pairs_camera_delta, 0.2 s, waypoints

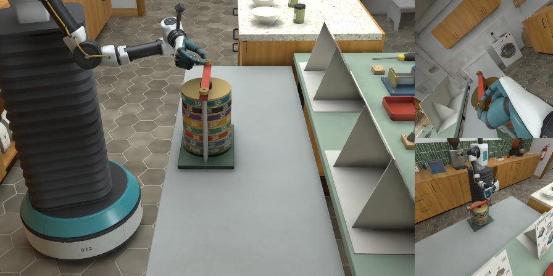R -11 -249 1535, 84 47 -28, -51 47 -72, 8, tips 13 30 123, 16 63 124, 7 45 64, -10 43 57, -22 42 51. Base. Camera 878, -2 -84 -54

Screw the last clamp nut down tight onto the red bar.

position x=+5 y=+2 z=-3 rotation rx=-0.1 ry=-0.1 rz=-0.2 grip=-8 thumb thumb_x=+0 thumb_y=-1 thumb_z=+0 index index_x=-1 index_y=+0 index_z=+0 middle middle_x=+0 middle_y=+0 middle_z=-1 ring ring_x=+0 ring_y=+1 ring_z=-1 little little_x=+0 little_y=+0 little_z=-1 | base forward=+0 left=+0 turn_left=+0.0
